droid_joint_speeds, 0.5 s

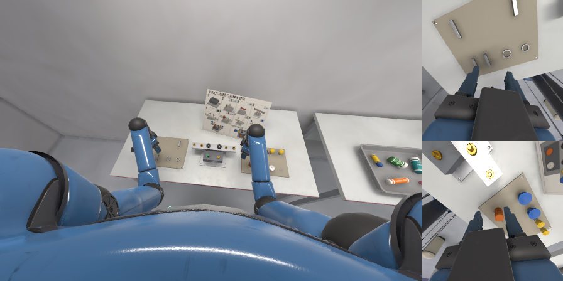R joints -8 9 100 0 -108 -53, 481 -158 137, 0 0 -100, 88 -47 0, 50. L joints 24 10 99 0 -109 -54, 458 383 143, 0 0 -100, -50 -87 0, 59. Torso joints 834. Base. Head 6 59. Camera 98 7 894, 51 5 -86, 10 -99 0

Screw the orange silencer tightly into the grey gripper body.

[0.20, -0.11, -0.05, 0.00, 0.15, -0.92, 0.47, 0.00, 0.00, 0.00, 0.00, 0.00, 0.00, 0.37, 0.000, 0.000, 0.000, 0.000, 0.00, 0.00]
